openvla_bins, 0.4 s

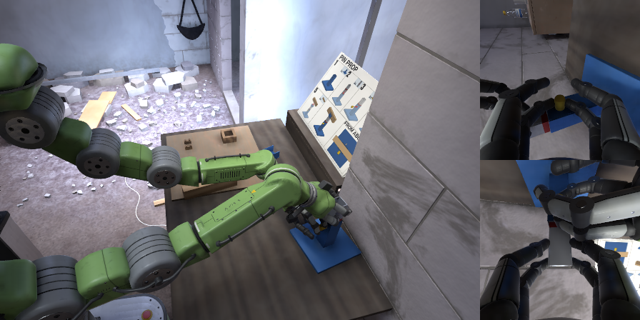R 264 129 814, 68 29 67, -40 -61 68, 27, tips 18 -21 146, 18 22 146, -18 22 146, -18 -22 147. L 224 199 853, 59 73 -34, -11 49 87, 32, tips 18 24 147, 18 -24 147, -18 -14 144, -18 15 145. Base. Camera 825, 1 -74 -67

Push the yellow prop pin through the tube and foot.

127 128 128 128 128 128 25 128 122 131 127 135 133 127 135 134 127 122 133 127 127 128 128 128 128 65 128 128 128 128 128 128 128 126 130 128 131 129 128 128 128
